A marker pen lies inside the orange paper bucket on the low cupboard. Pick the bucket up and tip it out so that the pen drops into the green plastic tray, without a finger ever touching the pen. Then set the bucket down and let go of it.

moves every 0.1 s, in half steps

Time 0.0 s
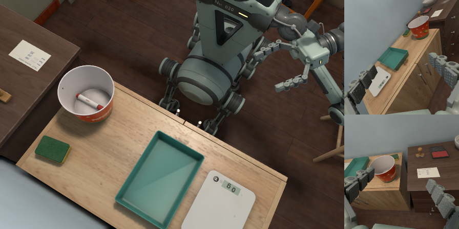C569 R434665419469545416422538549116e444716501 L574673350412533467475526593116e665725344

L500500500500500500492
L485502503500502500500
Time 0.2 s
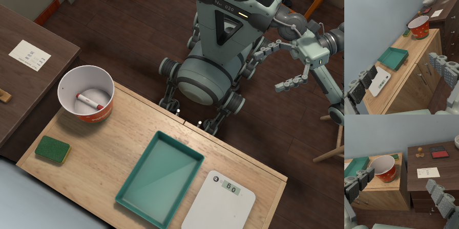C569 R434665419469545416422538549116e444716501 L574673350412533467475526593116e665725344

L459504504500508500485
L431508506503512500500
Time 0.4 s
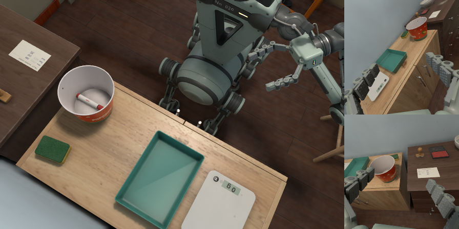C569 R434665419469545416422538550116e444716501 L568673350411534471479525594103e665723343

L408510508503516500485e468476470
L396512511502520501500e439488458
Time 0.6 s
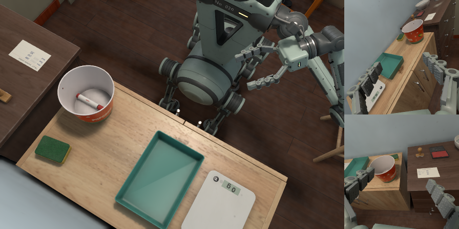C569 R434665419469545416422538550116e444716501 L557675351409535477485524596093e662720340

L392512512503520503489e419500454
L395512512503520503500e406504459
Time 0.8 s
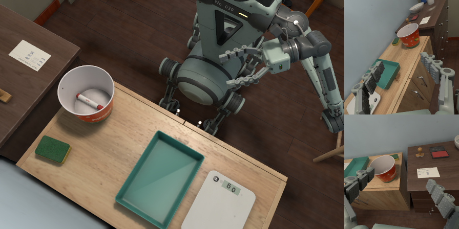C569 R434665419469545417422537550116e444716501 L546676352408535484492523597085e653719335

L393514514502520501489e399512463
L392516512500520500500
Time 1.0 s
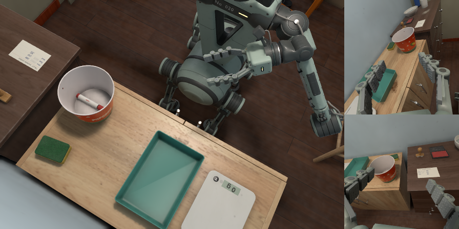C569 R434665419469545417422537550116e444716501 L534678354407535492500523597077e642720330

L392516512500520500490
L395514512501518498500
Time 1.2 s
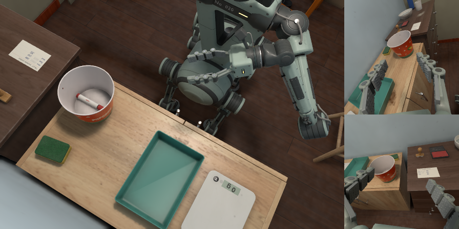C569 R434665419469545417422537550116e444716501 L522680355407536499507522597070e631721328

L395516512501516498490
L393516514500516497500
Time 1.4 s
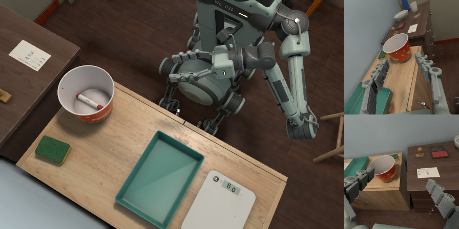C569 R434665419469545417422538550116e444716501 L510682356407537505514522597062e621721327

L393518514498514496489
L393518514497510495500
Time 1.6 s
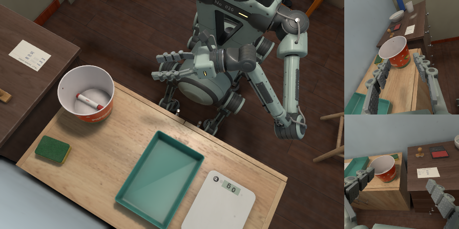C569 R434665419469545417422537550116e444716501 L499684357408539509519522596054e611721326

L395518515497508492490
L395518518496504489500
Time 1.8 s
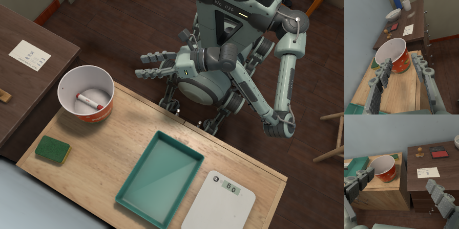C569 R434665419469545417422537550116e444716501 L487686359410543511523523595046e601719327

L395520518496502489500
L395522518495498485500
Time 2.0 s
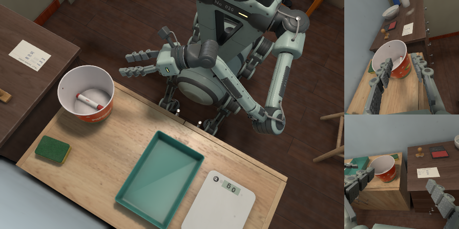C569 R434665419469545417422537550116e444716501 L475688361413548511524523594047e591715329

L396524519493492481500
L412522519493490481500
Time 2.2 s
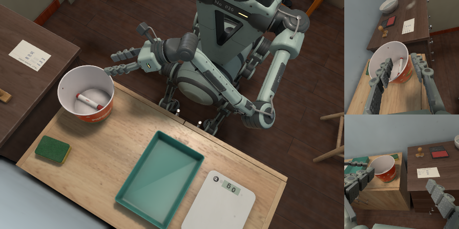C569 R434665419469545417422538550116e444716501 L464691363417555507524523594047e580710332

L434520515494490482500
L461514509496492489500
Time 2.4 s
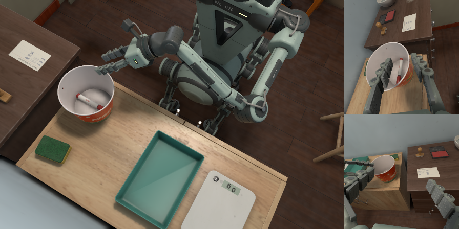C569 R434665419469545417422538550116e444716501 L458693364420560503522524595047e573705335

L485504505498496496500
hold
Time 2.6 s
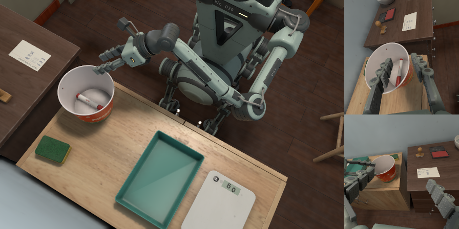C569 R434665419469545416422538550116e444716501 L457693365421561502521524595047e571703336

L500500500
hold
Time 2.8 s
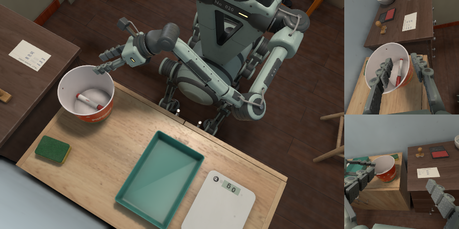C569 R434665419469545416422538549116e444716501 L457693365421561502521524595047e571703336

hold
L487518502e492518506
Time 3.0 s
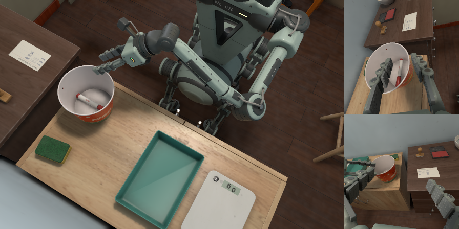C569 R434665419469545416422538549116e444716501 L457693365421561502521524595047e571703336

L476538506
L469548508
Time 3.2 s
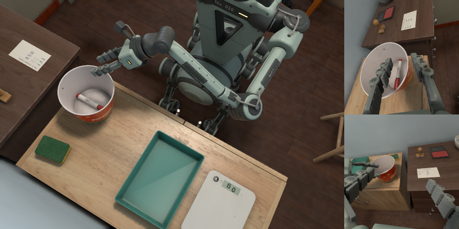C569 R434666419469545416422538549116e444716501 L454698365421561502521524595047e569706337

L472546508502500501491
L475542508
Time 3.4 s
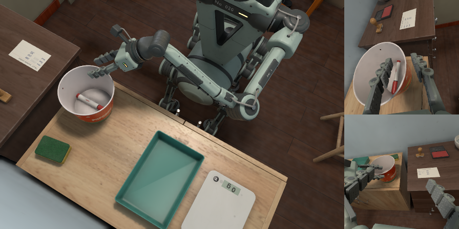C569 R434665419469545416422538549116e444716501 L451703366421561503521523595047e568709338

L478536504500500500479
L483526504
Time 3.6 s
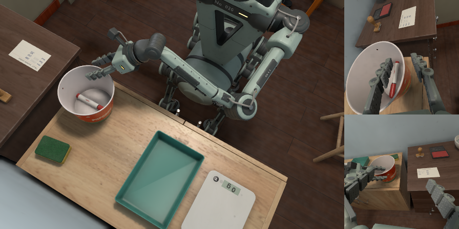C569 R434665419469545416422538549116e444716501 L448707367421561503521523595046e567711339

L489518504
L495510503
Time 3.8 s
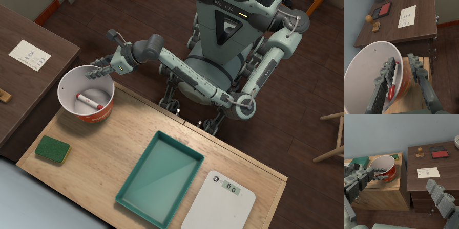C569 R434665419469545416422538549116e444716501 L447709367421561503521523595026e566712340

hold
hold
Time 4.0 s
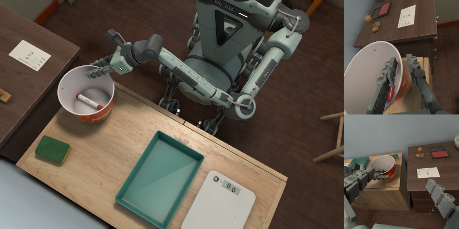C569 R434665419469545416422538549116e444716501 L447709367421561503521523595026e566712340

L500500500500500500474
hold
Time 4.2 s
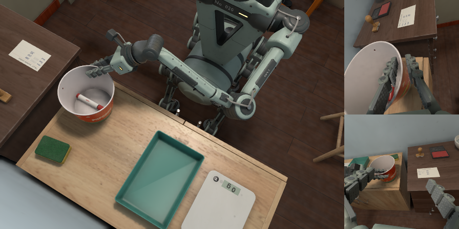C569 R434665419469545416422538549116e444716501 L447709367421561503521523595015e566712340

hold
hold
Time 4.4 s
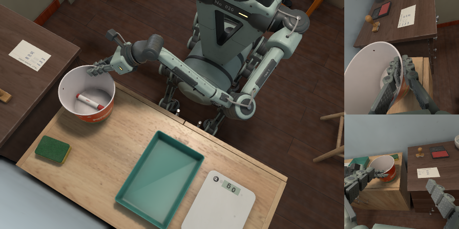C569 R434665419469545416422538549116e444716501 L447709367421561503521524595006e566712340

hold
L500500500
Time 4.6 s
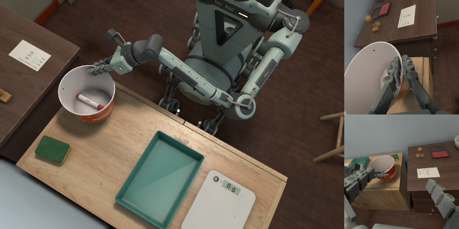C569 R434665419469545416422538549116e444716501 L447709367421561503521524595006e566712340

hold
hold
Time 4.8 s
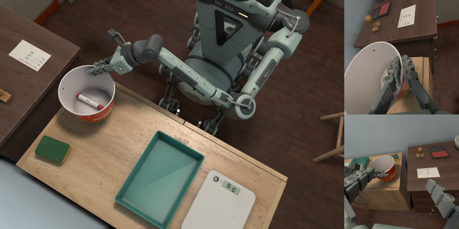C569 R434665419469545416422538549116e444716501 L447709367421561503521524595005e566712340

L500476500502498501500
L503448497504498501500
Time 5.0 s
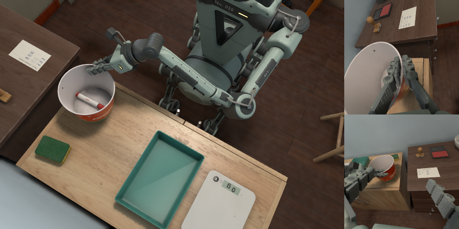C569 R434666419469545416422538549116e444717501 L447705367420560503520523595005e566711340

L515424489511494499500
L528412479520490496500
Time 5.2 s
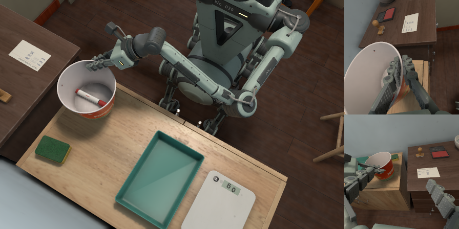C569 R434665419469545416422538549116e444716501 L450697366421561504518517597005e565707340

L542414470527488497500
L551426462530488496500
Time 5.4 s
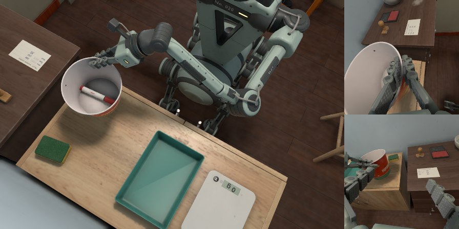C569 R434665419469545416422538549116e444716501 L455687362422562507514506599005e567702338

L558442455531486498500
L560454452533484499500
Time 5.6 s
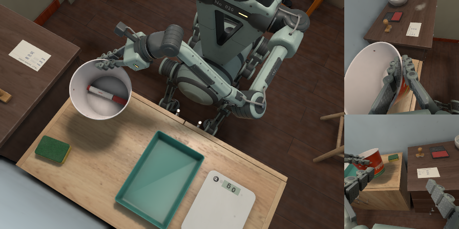C569 R434665419469545416422538549116e444717501 L461681357422561510508494600005e570700336

L563464449533486499500e537508479
L564474444532486496500e538512480
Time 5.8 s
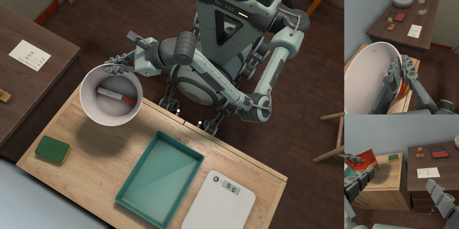C569 R434665419469545416422538549116e444717501 L468677351421560514503481598005e575701334

L567480441533486499500e545518478
L568484440533486499500e547520480
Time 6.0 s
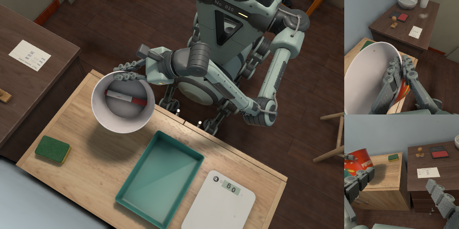C569 R434666419469545416422538549116e444717501 L476675345421558517497469595005e580703331

L568488437533486499500
L568490437531486501500
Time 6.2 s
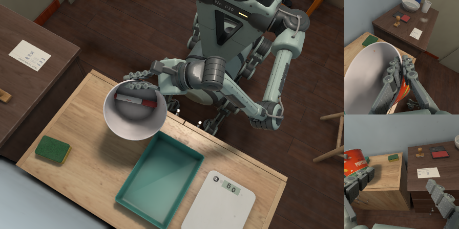C569 R434665419469545416422538549116e444716501 L483674338420556520492458590005e585705329

L558494445526488501500
L542496460520492501500
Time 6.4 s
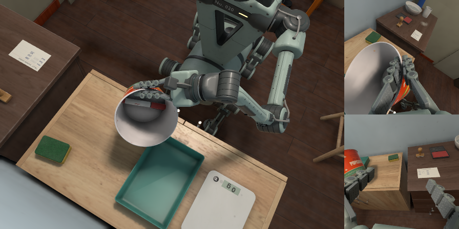C569 R434665419469545416422538549116e444717501 L490673332418554522489449585005e590707328

L521498479511496499500
hold
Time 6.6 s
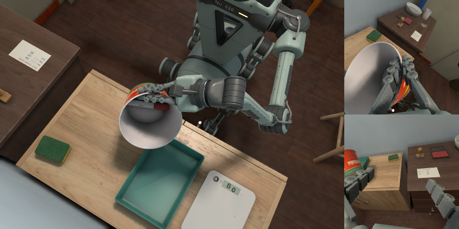C569 R434665419469545416422538549116e444717501 L491673331418553523488446584005e592708327

L500500500
hold
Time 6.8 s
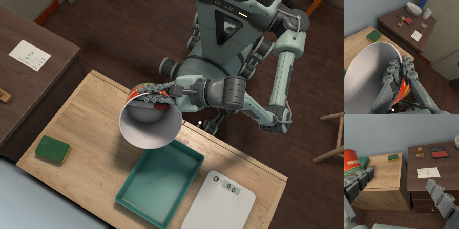C569 R434665419469545416422538549116e444716501 L491673331418553522488447584005e592708327

L500500500502498501500
L497500492507496501500
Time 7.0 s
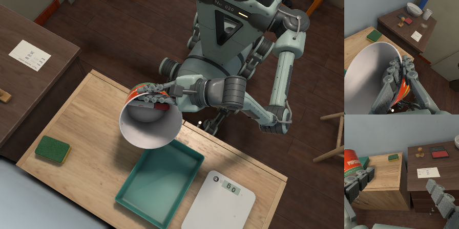C569 R434665419469545416422538549116e444716501 L491673331418553522487446583005e592708327

L494500482514494502500
L495500472524492502500
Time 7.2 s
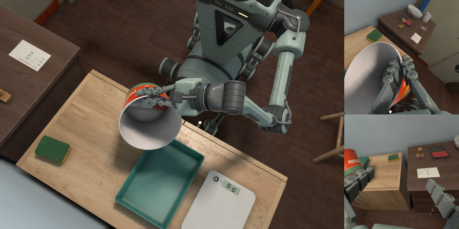C569 R434665419469545416422538549116e444716501 L491673328417551524486440579005e592709327

L496502465531488503500
L497506461533488505500
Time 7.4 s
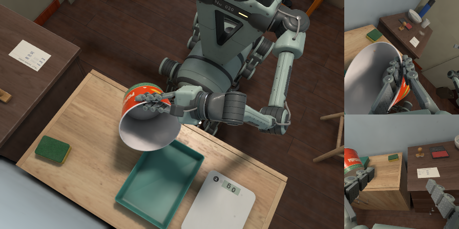C569 R434665419469545416422538549116e444716501 L490673324415546526483430570005e592710327

L498510456532488506500
L499516455532488506500
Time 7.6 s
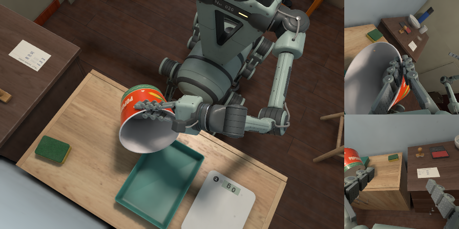C569 R434665419469545416422538549116e444716501 L490675319413541528482422560005e593713328

L504518456534488506500e503534505
L505520454534490506500e503538508
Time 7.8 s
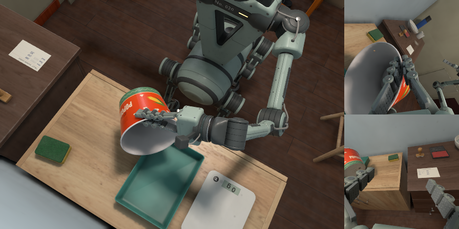C569 R434665419469545416422538549116e444717501 L491677314411535529482414548005e593717328

L506524453533490507500
L509524450533492507500
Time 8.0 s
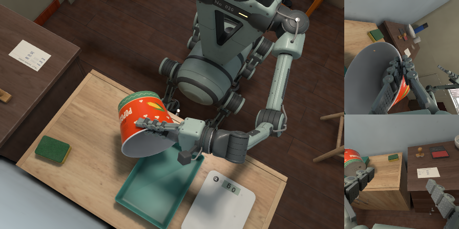C569 R434666419469545416422538549116e444717501 L491680309409529530483408536005e594720329

L512520449533492507500
L512512452533494507500
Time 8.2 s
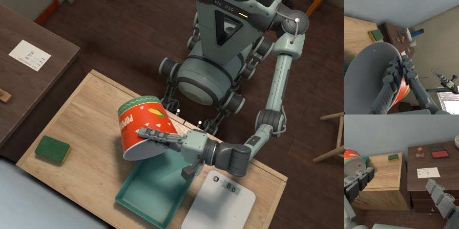C569 R434665419469545416422538549116e444716501 L493682303408522531485404523005e595723329

L513506451533494507500
L515504452533494507500
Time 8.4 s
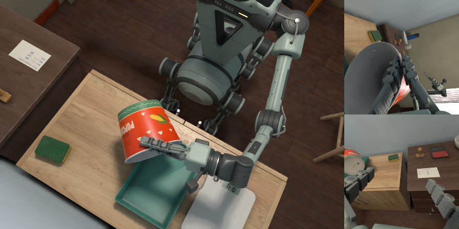C569 R434665419469545416422538549116e444716501 L495682298406515532488401510005e595724330

L515504452533496507500
L515508452535496509500
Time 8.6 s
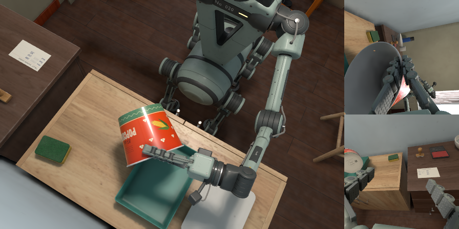C569 R434665419469545416422538549116e444716501 L496683292406508533491400497005e595725330

L515510452535496509500
L515514452536498507500
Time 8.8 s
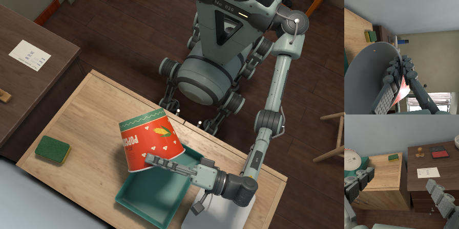C569 R434665419469545416422538549116e444717501 L498684287405500532494402484005e595726330

L515516455534500506500
L514520456534500506500
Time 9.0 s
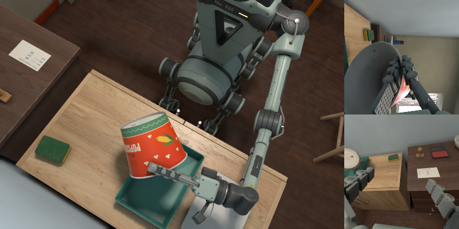C569 R434665419469545416422538549116e444716501 L500686282405494532496404471005e594726330

L514524456534500506500
L513526458534500506500
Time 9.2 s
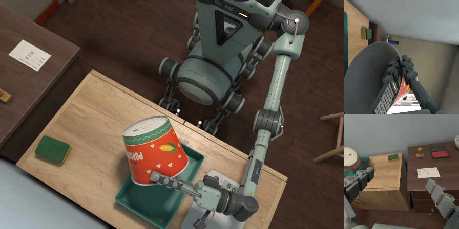C569 R434665419469545416422538549116e444716501 L501689277406487531499409458005e594726330

L511528462534502506500
L512526465534502506500
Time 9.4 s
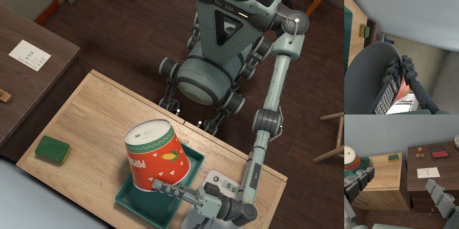C569 R434665419469545416422538549116e444716501 L503692273407481530500416446005e593725331

L512522468533502505500
L511510475527502502500
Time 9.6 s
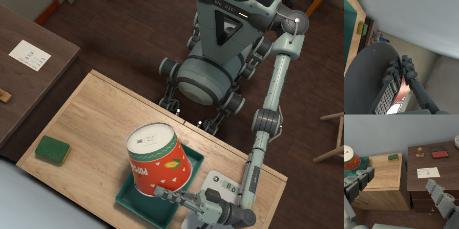C569 R434665419469545416422538549116e444716501 L504694270407475528501423437005e592724331

L507500482523502501500
L504496490
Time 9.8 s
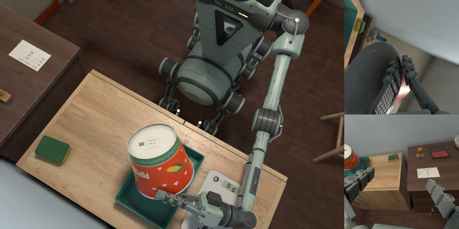C569 R434665419469545416422538549116e444716501 L505694268408473527501427431005e592723330

hold
hold
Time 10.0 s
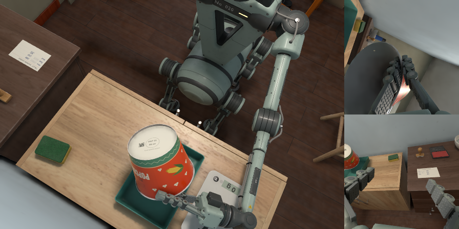C569 R434665419469545416422538549116e444716501 L505694268407473527501427431005e592722330

hold
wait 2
L500500500502500501500
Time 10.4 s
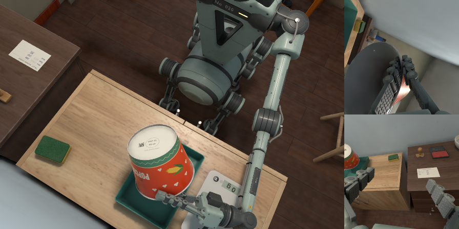C569 R434665419469545416422538549116e444716501 L505694268407473527501427431005e592723330

hold
hold
